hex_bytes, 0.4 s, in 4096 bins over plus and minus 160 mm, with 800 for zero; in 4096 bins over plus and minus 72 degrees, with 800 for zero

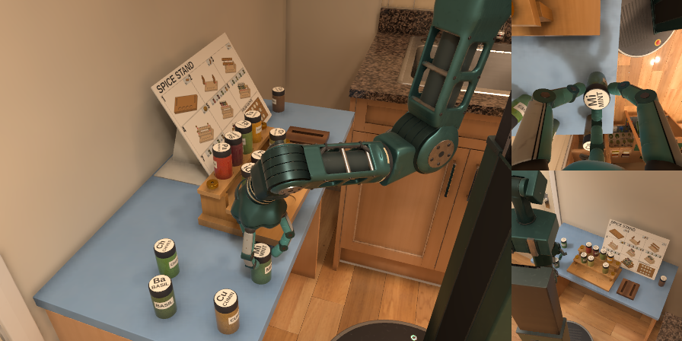R -8 608 598, 0 100 0, 59 0 -81, 40, tips 0 -29 153, 24 14 153, -24 14 153. Base. Camera 680, -2 57 82, 100 3 0

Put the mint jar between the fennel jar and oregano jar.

8487DB6DE80080080ED908008667DB7887B17CA87A7BC7C6800800800
